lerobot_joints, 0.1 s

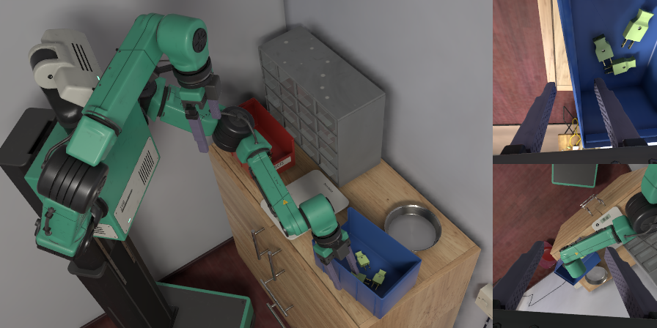R joints 151 10 -95 80 149 -106 76, 331 26 579, 0 0 -100, 0 100 0, 80. L joints 62 10 -85 60 58 -56 19, 602 1 90, 31 -20 -93, 59 81 2, 50. Torso joints 868. Camera 685 -655 1356, -26 59 -76, 96 23 -14
{"right_j1.pos": 151.5, "right_j2.pos": 10.4, "right_j3.pos": -94.6, "right_j4.pos": 80.2, "right_j5.pos": 149.4, "right_j6.pos": -105.5, "right_j7.pos": 75.9, "right_grip.pos": 100, "left_j1.pos": 62.1, "left_j2.pos": 9.9, "left_j3.pos": -85.5, "left_j4.pos": 59.9, "left_j5.pos": 57.8, "left_j6.pos": -55.6, "left_j7.pos": 18.8, "left_grip.pos": 63, "t1.pos": 868.4}

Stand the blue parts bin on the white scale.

{"right_j1.pos": 151.5, "right_j2.pos": 10.4, "right_j3.pos": -94.6, "right_j4.pos": 80.2, "right_j5.pos": 149.5, "right_j6.pos": -105.5, "right_j7.pos": 76.0, "right_grip.pos": 100, "left_j1.pos": 61.4, "left_j2.pos": 7.2, "left_j3.pos": -85.9, "left_j4.pos": 54.9, "left_j5.pos": 58.1, "left_j6.pos": -53.3, "left_j7.pos": 17.1, "left_grip.pos": 63, "t1.pos": 868.5}
